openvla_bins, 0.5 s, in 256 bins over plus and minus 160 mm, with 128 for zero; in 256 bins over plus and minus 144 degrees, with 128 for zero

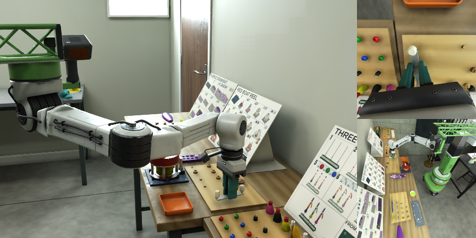R 164 236 1081, 1 96 27, -40 -25 88, 17. Base. Camera 564, -1 -96 -27

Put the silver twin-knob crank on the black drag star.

75 61 155 128 109 123 0 128 128 128
